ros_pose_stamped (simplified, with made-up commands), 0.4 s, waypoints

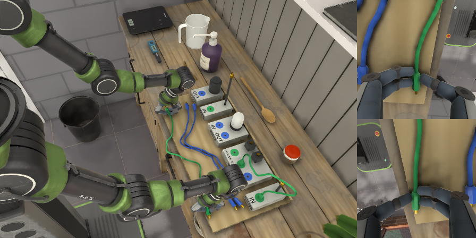R 501 -227 20, 1 -3 -100, 100 -6 1, 9, tips 0 -15 129, 12 10 130, -12 11 131. L 511 257 20, 0 3 -100, -100 1 0, 9, tips 0 13 129, 12 -12 130, -12 -13 131. Base. Camera 259 -512 1099, 21 54 -81, 94 -35 2
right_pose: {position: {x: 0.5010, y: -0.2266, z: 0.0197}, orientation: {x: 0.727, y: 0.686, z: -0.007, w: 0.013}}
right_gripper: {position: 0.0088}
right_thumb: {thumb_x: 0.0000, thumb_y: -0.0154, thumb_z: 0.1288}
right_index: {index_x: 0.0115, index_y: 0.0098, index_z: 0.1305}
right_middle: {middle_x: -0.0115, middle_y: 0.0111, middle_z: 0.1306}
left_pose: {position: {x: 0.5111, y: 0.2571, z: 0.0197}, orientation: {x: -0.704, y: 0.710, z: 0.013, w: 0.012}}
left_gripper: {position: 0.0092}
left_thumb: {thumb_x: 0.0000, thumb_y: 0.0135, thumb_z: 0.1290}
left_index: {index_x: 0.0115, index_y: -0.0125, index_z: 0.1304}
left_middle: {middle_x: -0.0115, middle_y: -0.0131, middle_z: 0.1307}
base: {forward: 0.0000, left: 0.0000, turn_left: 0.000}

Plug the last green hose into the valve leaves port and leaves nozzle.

right_pose: {position: {x: 0.5140, y: -0.2247, z: 0.0467}, orientation: {x: 0.769, y: 0.619, z: 0.104, w: 0.119}}
right_gripper: {position: 0.0000}
right_thumb: {thumb_x: 0.0000, thumb_y: -0.0101, thumb_z: 0.1265}
right_index: {index_x: 0.0115, index_y: 0.0059, index_z: 0.1286}
right_middle: {middle_x: -0.0115, middle_y: 0.0075, middle_z: 0.1289}
left_pose: {position: {x: 0.5217, y: 0.2566, z: 0.0468}, orientation: {x: -0.752, y: 0.645, z: -0.087, w: 0.106}}
left_gripper: {position: 0.0000}
left_thumb: {thumb_x: 0.0000, thumb_y: 0.0093, thumb_z: 0.1269}
left_index: {index_x: 0.0115, index_y: -0.0106, index_z: 0.1290}
left_middle: {middle_x: -0.0115, middle_y: -0.0087, middle_z: 0.1289}
base: {forward: 0.0001, left: 0.0000, turn_left: 0.000}
